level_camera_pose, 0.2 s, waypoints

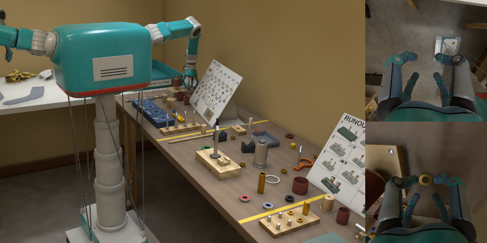R 70 724 2387, -1 100 0, 96 0 -29, 43, tips 0 -29 124, 28 0 123, 0 28 123, -28 0 123. L -882 444 1850, -1 100 1, 22 -1 98, 50, tips 0 32 123, 32 0 123, 0 -31 123, -32 0 123. Base. Camera 771, 1 38 93, 100 -3 0
R517681847499600500596500471043t500500500i500500500m500500500r500500500 L279611713499600501522499598050t500500500i500500500m500500500r500500500 B500500500

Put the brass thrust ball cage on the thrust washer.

R517682847t500500499r499500500 Lt500499500i499500500r501500500
